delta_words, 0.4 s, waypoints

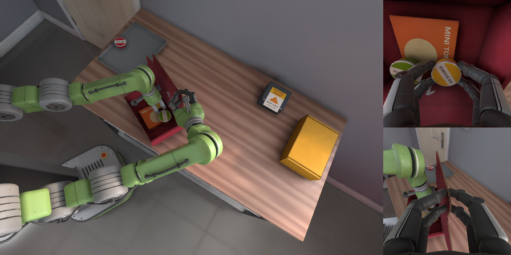R 6 666 328, -27 49 83, 92 -11 36, 0, tips 18 -6 145, 18 7 146, -18 7 146, -18 -6 145. L -106 904 410, 12 99 7, -55 0 84, 40, tips 19 27 146, 18 -29 146, -18 -28 146, -18 26 146. Base. Camera 947, 7 95 31, 100 -7 0

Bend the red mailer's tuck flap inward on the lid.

R right 0 tipaway 0t500523486i500464474m500466476r500534477 L down 1 tipaway 0 open 11t500508500i500493500m500494500r500508500 B500500500
